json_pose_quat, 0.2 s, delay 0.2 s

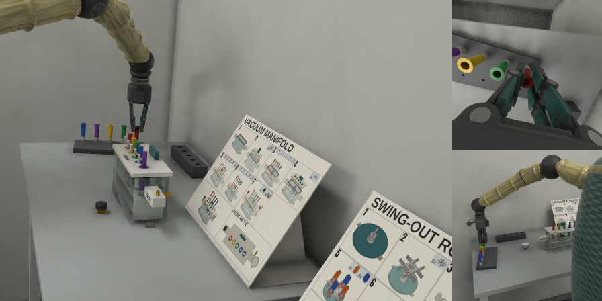R 844 246 85, 0 -1 -100, 95 -32 0, 16. Camera 124 -1520 576, 51 82 -28, 86 -50 10
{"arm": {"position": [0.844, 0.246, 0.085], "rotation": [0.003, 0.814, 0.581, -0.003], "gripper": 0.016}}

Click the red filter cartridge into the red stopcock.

{"arm": {"position": [0.841, 0.240, 0.112], "rotation": [0.002, 0.820, 0.572, -0.003], "gripper": 0.000}}
